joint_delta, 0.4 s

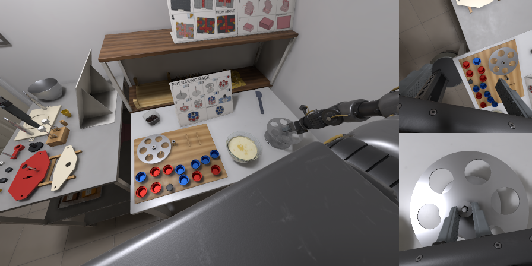R joints -14 94 -43 86 -7 2 102, 336 -721 859, 42 -8 -90, -19 -98 0, 23. L joints 145 35 -132 115 -68 37 -154, 460 300 1242, 0 0 -100, 72 -69 0, 110. Torso joints 826. Base. Head -26 54. Camera 116 -32 1512, 53 -25 -81, -43 -90 0

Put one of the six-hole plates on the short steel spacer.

R504483508488490495487477 L500499500499500500500500 B500500500
